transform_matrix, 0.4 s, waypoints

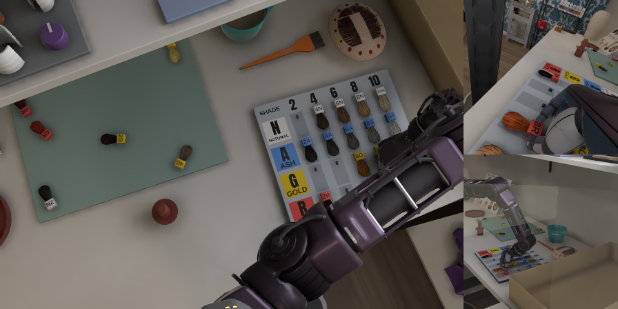R 9 -478 30, -30 21 -93, 54 84 2, 10, tips 12 25 104, 13 56 105, 6 38 53, -9 36 47, -18 35 43. Base. Camera 128 -84 1130, 15 -17 -97, -75 -66 0
matrix: -0.787 0.542 -0.296 0.009 0.498 0.840 0.213 -0.478 0.364 0.020 -0.931 0.030; gripper: 0.010; thumb: 0.012 0.025 0.104; index: 0.013 0.056 0.105; middle: 0.006 0.038 0.053; ring: -0.009 0.036 0.047; little: -0.018 0.035 0.043
base: 0.000 0.000 0.000

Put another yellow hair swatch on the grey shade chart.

matrix: -0.784 0.549 -0.289 0.009 0.504 0.835 0.220 -0.478 0.362 0.027 -0.932 0.046; gripper: 0.018; thumb: 0.012 0.017 0.104; index: 0.013 0.061 0.105; middle: 0.006 0.036 0.060; ring: -0.009 0.035 0.052; little: -0.018 0.033 0.047
